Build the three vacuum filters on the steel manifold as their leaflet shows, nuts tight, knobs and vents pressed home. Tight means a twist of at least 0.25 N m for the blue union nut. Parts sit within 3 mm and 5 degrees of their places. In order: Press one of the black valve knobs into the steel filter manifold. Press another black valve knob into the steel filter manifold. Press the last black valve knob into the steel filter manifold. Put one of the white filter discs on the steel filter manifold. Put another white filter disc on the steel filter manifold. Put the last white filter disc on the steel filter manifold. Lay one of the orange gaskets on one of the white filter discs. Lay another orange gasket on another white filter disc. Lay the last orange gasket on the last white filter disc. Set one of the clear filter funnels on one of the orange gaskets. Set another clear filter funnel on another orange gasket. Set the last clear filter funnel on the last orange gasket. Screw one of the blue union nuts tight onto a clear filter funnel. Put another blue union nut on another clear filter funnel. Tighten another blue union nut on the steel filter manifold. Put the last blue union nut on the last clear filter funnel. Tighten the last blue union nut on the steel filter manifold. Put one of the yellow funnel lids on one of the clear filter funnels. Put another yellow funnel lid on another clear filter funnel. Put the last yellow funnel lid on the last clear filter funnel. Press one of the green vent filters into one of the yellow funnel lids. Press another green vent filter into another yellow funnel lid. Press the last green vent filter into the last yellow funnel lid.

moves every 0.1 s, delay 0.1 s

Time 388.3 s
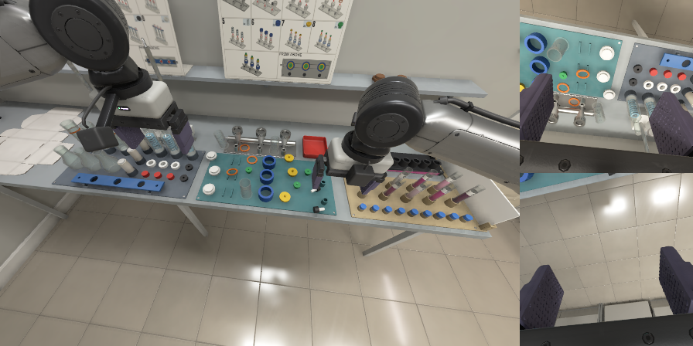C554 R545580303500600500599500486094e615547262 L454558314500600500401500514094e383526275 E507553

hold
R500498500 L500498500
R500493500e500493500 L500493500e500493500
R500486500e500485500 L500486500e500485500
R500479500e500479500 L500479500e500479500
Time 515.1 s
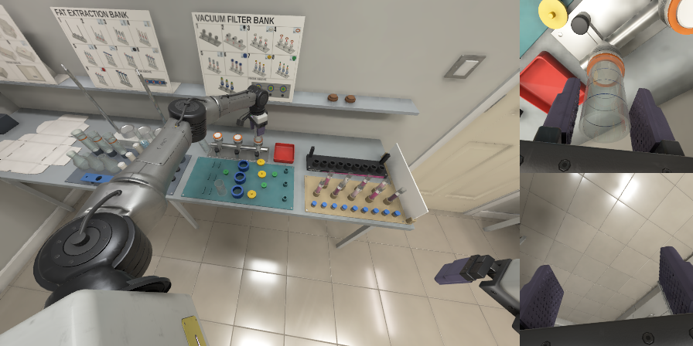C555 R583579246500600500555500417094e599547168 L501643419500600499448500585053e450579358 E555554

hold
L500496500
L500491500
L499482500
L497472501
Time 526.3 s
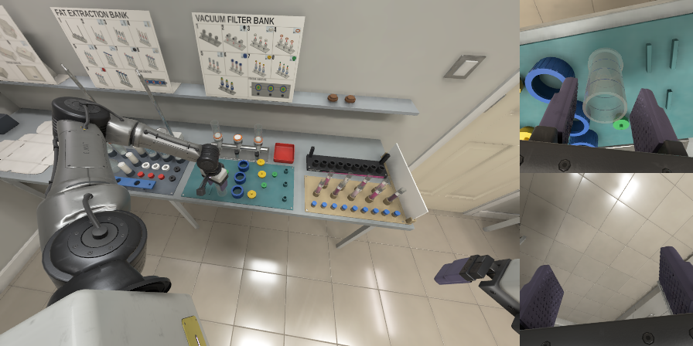C555 R583579246500600500555500417094e599547168 L457663352500600500413500549053e391569343 E555554

L500510500
hold
hold
L500500500
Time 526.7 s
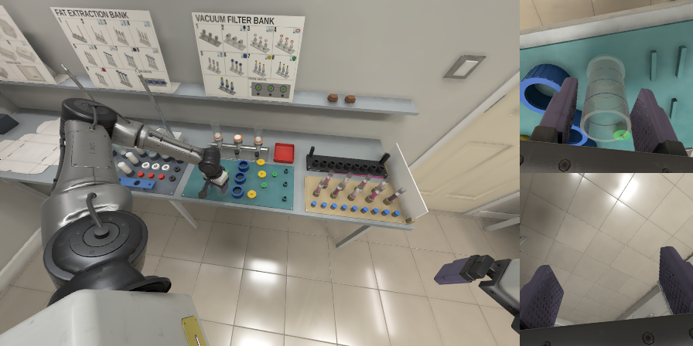C555 R583579246500600500555500417094e599547167 L457665352500600500412500548053e392570344 E555554

hold
L500500500500500500485
hold
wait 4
L500499501
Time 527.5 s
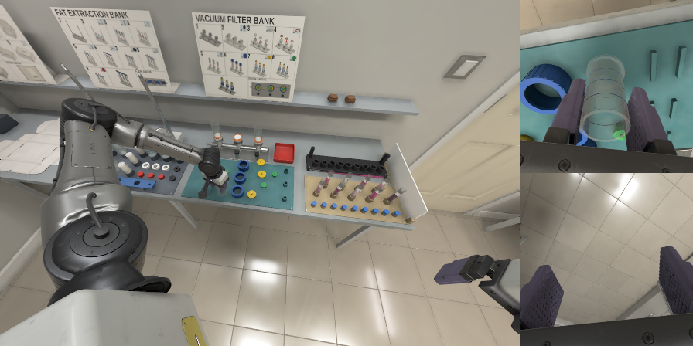C555 R583579246500600500555500417094e599547167 L457665352500600500412500548040e392570344 E555554

L500491501500500500497
L500480502
L502466508
L504457517
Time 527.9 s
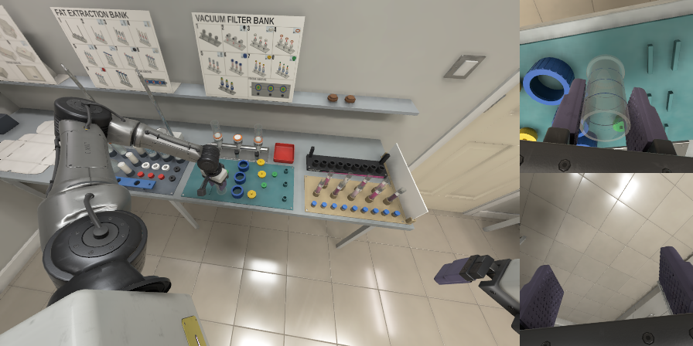C555 R583579246500600500555500417094e599547168 L457658354500600500412500548040e389567342 E555554

L507457529
L509464540
L511473548
L512480552
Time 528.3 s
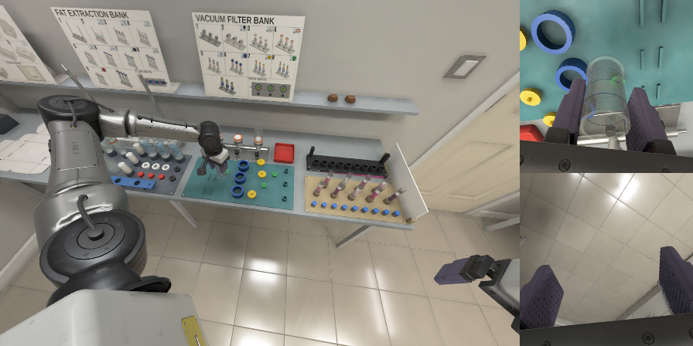C555 R583580246500600500555500417094e599547167 L461642369500600500412500548040e389566342 E555554

L511487553
L511491554
L512495555
L513497555
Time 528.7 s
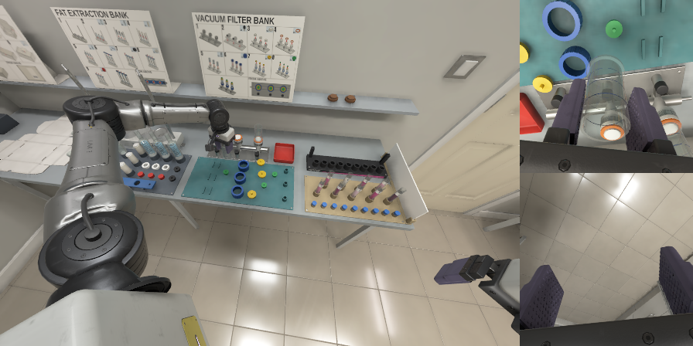C555 R583580246500600500555500417094e599547168 L466638391500600499412500548040e400571348 E555554

L513499555
L512500555e543510518
L511501554e548508517
L511500550
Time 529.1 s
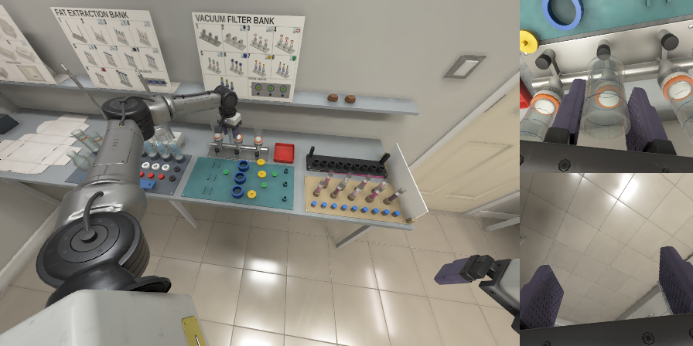C555 R583579246500600500555500417094e599547168 L471637414500600499412501548040e417575355 E555554

L507503533
L503505515
L499504504
hold
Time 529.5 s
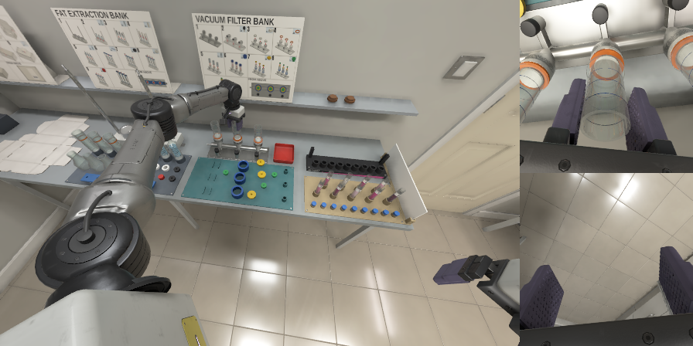C555 R583580246500600500555500417094e600547168 L473639423500600500412500548040e427578357 E555554

hold
hold
L500504501
L500506502
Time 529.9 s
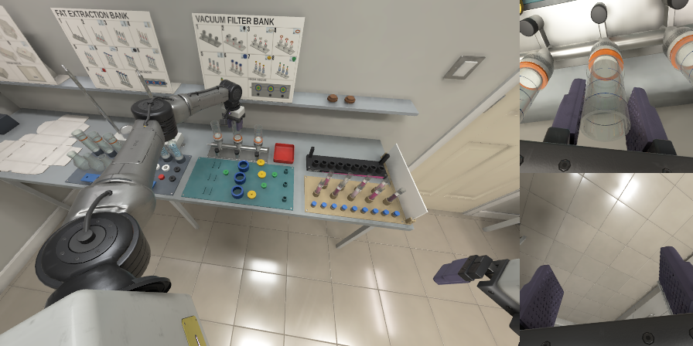C555 R583580246500600500555500417094e600547167 L473639423500600500412500548040e427578357 E555554

L501506501500500499500
L501505500
L500505500
L500505500
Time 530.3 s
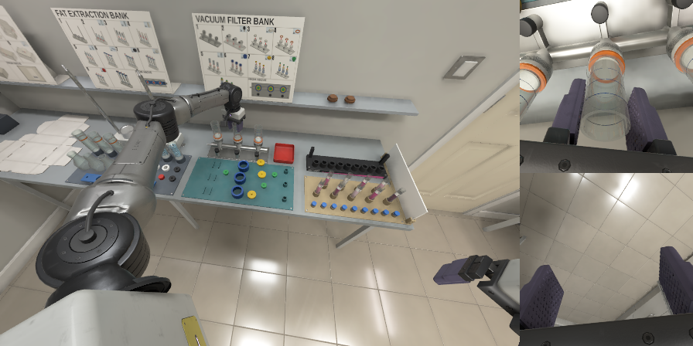C555 R583580246500600500555500417094e600547167 L474642423501600500412501548040e428579357 E555554

L500504500
L500504500
hold
hold
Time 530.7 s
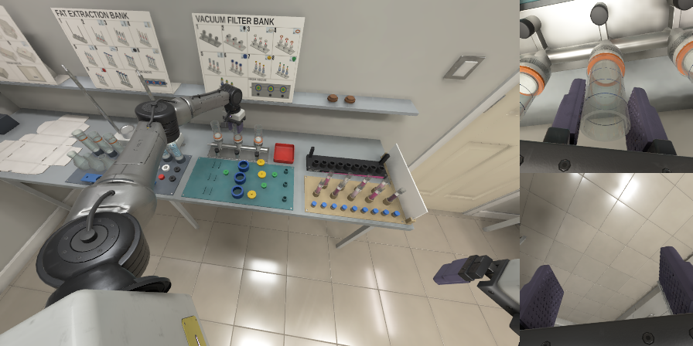C555 R583580246500600500555500417094e599547167 L474643423501600500412501548040e428580357 E555554

L500502500500500500510
hold
hold
hold
hold
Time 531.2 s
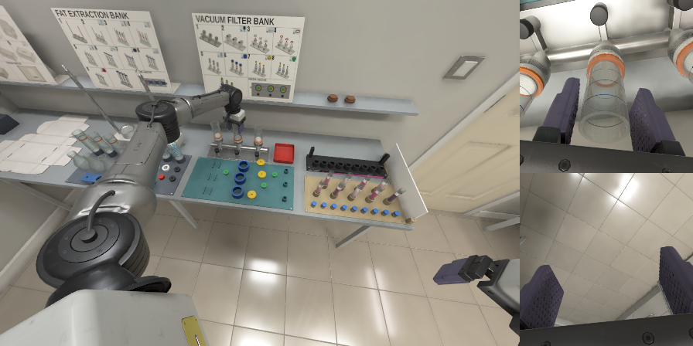C555 R583580246500600500555500417094e599547167 L474644423501600500412501548050e428580357 E555554

hold
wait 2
L500491500500500500519
L500480499499501500500
L501468492498505501500
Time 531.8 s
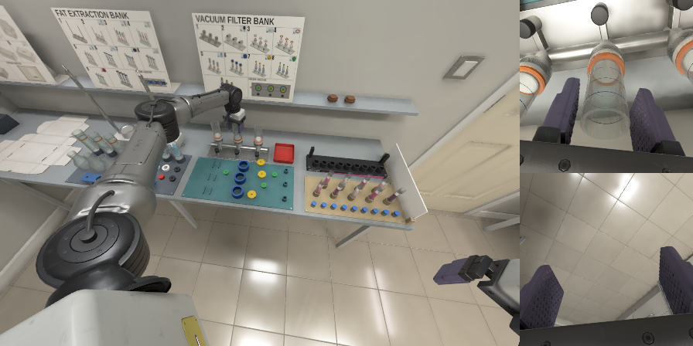C555 R583580246500600500555500417094e599547168 L474640423501600500413501549051e428578357 E555554

L502462480496509503500
L504469464494515504500
L506481451493519505500
L506492443492523507500
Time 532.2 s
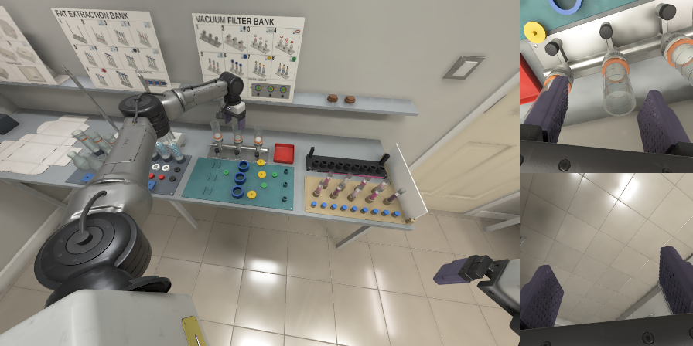C555 R583580246500600500556500417094e600547167 L475627410495600493424500565069e419574356 E555554

L506498441491526509500
L506502443491527511500
L506504445492528512500
L505507446493529512500e504499502
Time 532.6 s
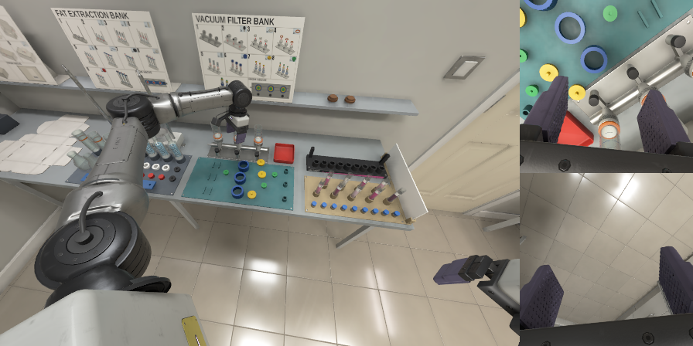C555 R583580246500600500555500417094e599547167 L477627386476596488453499588069e416573355 E555554

L505510448494529512500
L505515452496528513500
L505521454497528514500
L505528457498528513500
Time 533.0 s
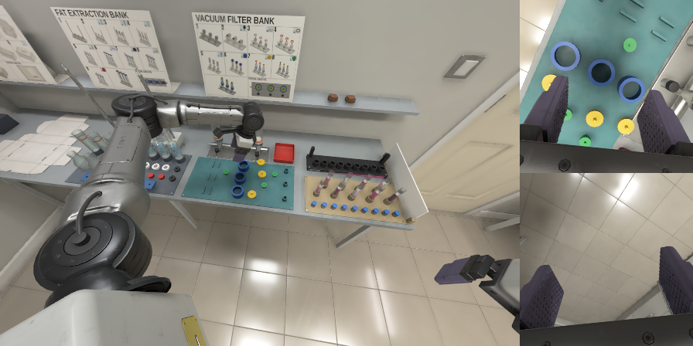C555 R583579246500600500556500417094e599547167 L479632366456590497493499600069e420575356 E555554

L504534461499528513500
L503541468501526512500
L503546475502524511500
L502549483503521510500e530521501
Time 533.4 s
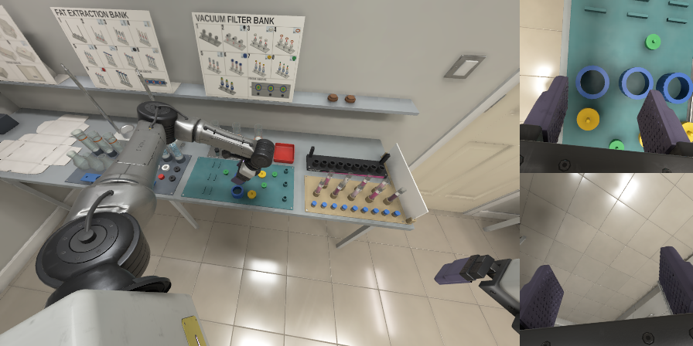C555 R583579246500600500555500417094e599547168 L480649352443580518531500595069e431583357 E555554

L502549490503518508500
L501538496502512505500
L500524499501507502500
L500511500
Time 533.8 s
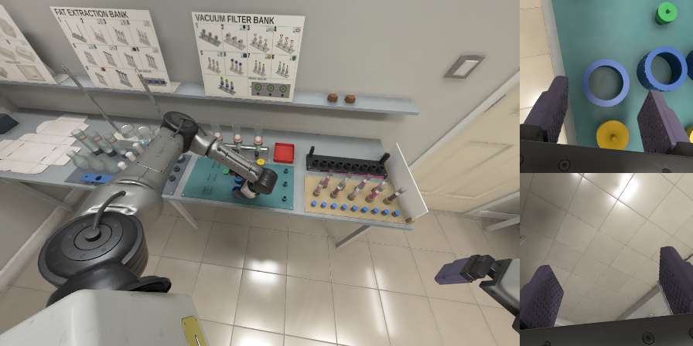C555 R583579246500600500555500417094e599547168 L480665349441574532548500588069e439590356 E555554

L500504500500501500500
L500500500
hold
hold
hold
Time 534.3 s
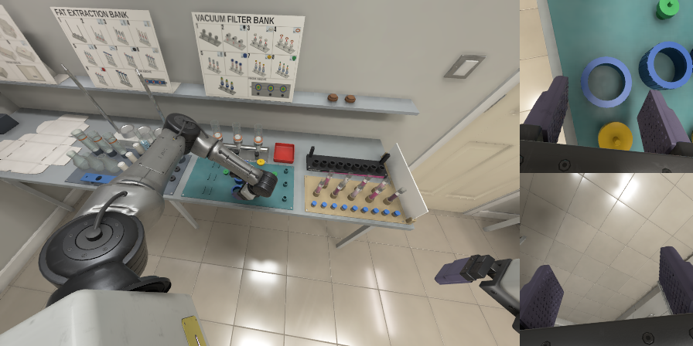C555 R583579246500600500555500417094e599547168 L480666349442574533549500587069e440590356 E555554

L498508502
L495517504
L493522504
L493520504501500500500
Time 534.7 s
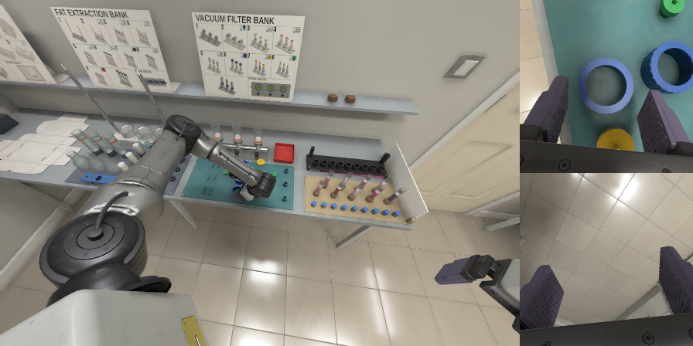C555 R583579246500600500555500417094e599547168 L478671351442574532549500587069e440592356 E555554

L495515503
L497510502
hold
hold
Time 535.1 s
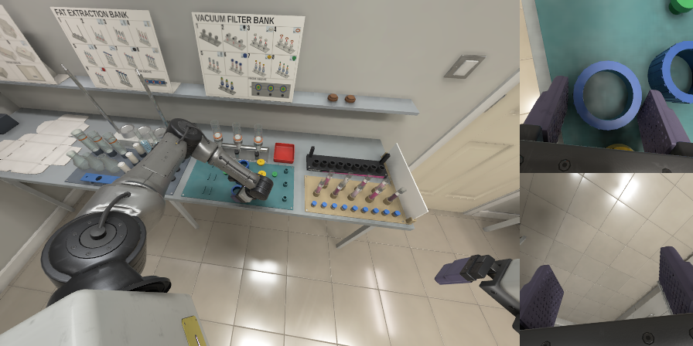C555 R583579246500600500555500417094e599547168 L477676352441574533549500587069e440594355 E555554

hold
L500500500500500500480
hold
hold
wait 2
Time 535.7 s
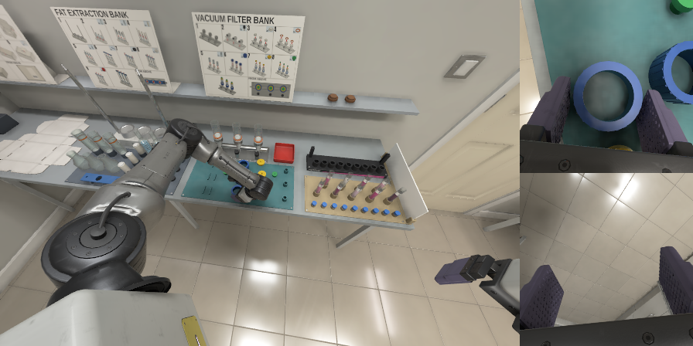C555 R583579246500600500555500417094e599547167 L477676352441574533549500587057e440594355 E555554

hold
L501496500
L501488500
L501474502500502500490
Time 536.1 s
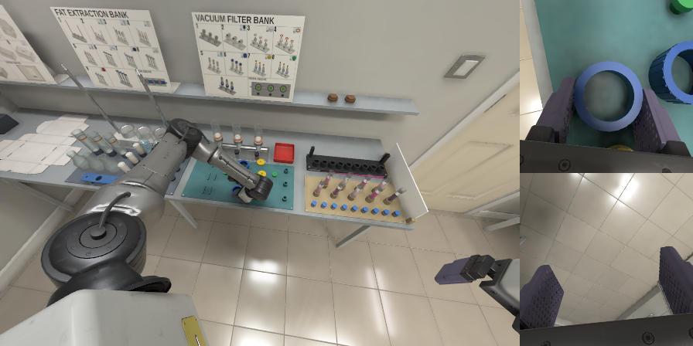C555 R583579246500600500555500417094e599547168 L477675352442574533549500587056e439594355 E555554

L501458504500504501500
L502447509500507501500
L504445514501509501500
L507447520501511501500e487474503
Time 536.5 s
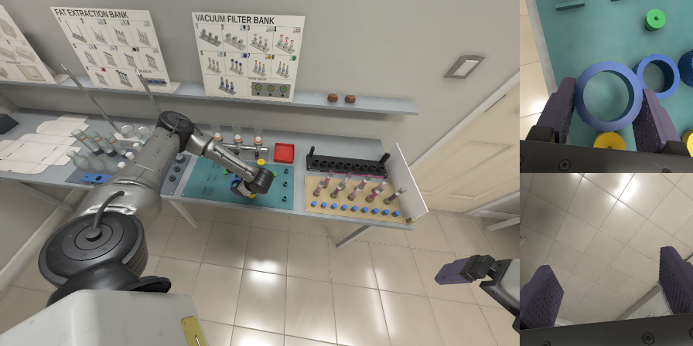C555 R583579246500600500555500417094e599547167 L478657354444574537555500583056e433585357 E555554

L509450527501512502500e491476502
L512455535501512502500e491478502
L514462541501513501500
L516468547501514501500
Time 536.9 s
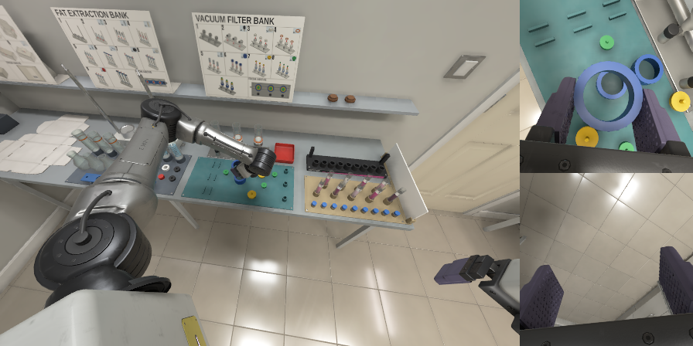C555 R583579246500600500555500417094e599547167 L482637366450573547569500573056e429575358 E555554

L518475550502514501500
L519483553502513501500
L519489554502513501500
L520494556501513501500
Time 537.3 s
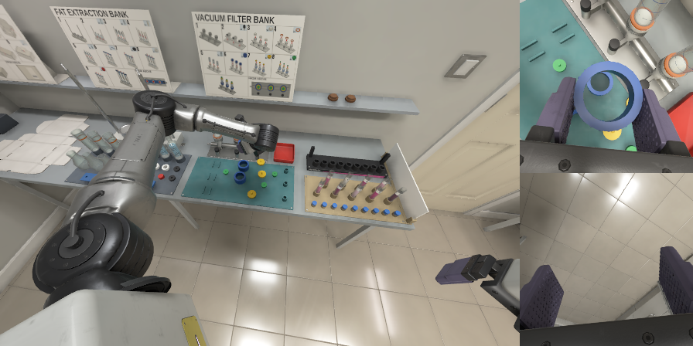C555 R583579246500600500555500417094e599546168 L490627387459571557581500558056e431572358 E555554

L520497556502512500500
L520501555502511500500e519497502
L520506553501509500500
L516513543501507500500
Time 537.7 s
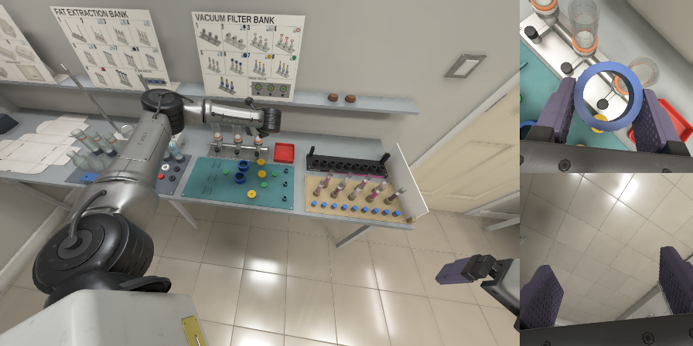C555 R583579246500600500555500417094e599546168 L498627410468570564590501544056e439572359 E555554

L509523525
L502527510
L500522503
L500512501
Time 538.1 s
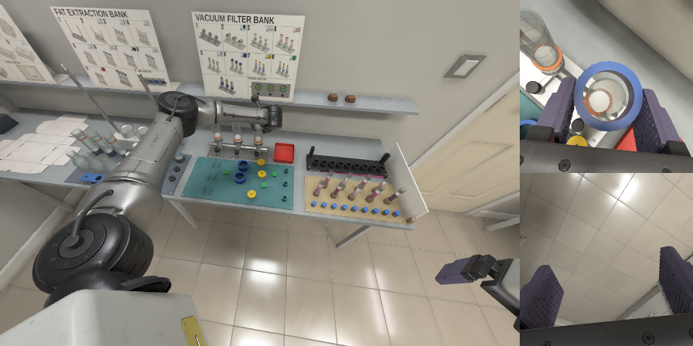C555 R583579246500600500556500417094e599547168 L501635420470569566591501541056e445576359 E555554

L501505500
hold
hold
hold
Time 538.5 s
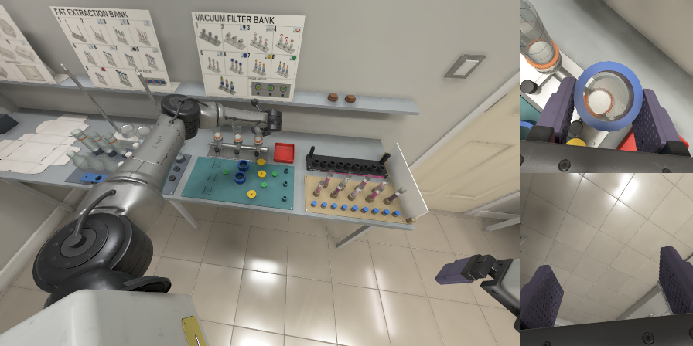C555 R583579246500600500556500417094e599547168 L502637420471569566591500540056e445576359 E555554

hold
L501500499
L501502499
L501504499
L500504500
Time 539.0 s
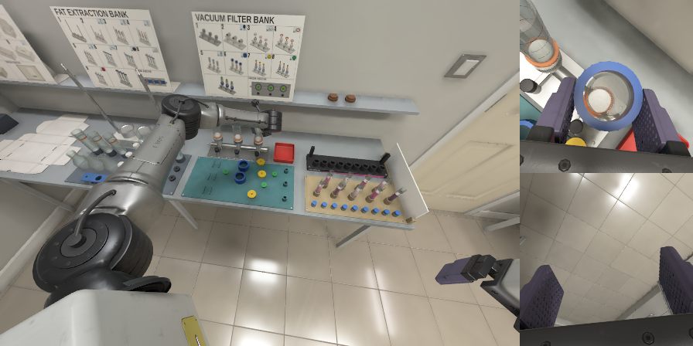C555 R583579246500600500555500417094e599547168 L502638419471569566591500540056e445577358 E555554

L500503501
L500503501
L500503500500501499500
L500502500
